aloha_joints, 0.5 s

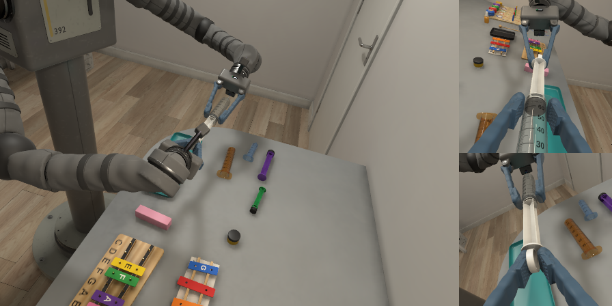R joints 47 21 -33 73 -113 112 86, 550 -34 150, -28 86 -43, 95 18 -26, 8. L joints 40 50 -44 101 -83 66 -72, 528 110 170, 10 -91 -41, -98 -16 10, 31. Camera 879 -593 688, -28 72 -64, 86 49 17
[0.705, 0.879, -0.776, 1.762, -1.445, 1.157, -1.263, 0.25, 0.813, 0.374, -0.583, 1.267, -1.979, 1.956, 1.496, 0.06]

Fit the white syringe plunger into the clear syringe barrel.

[0.707, 0.845, -0.798, 1.783, -1.482, 1.113, -1.239, 0.00, 0.818, 0.330, -0.598, 1.246, -1.970, 1.968, 1.555, 0.00]
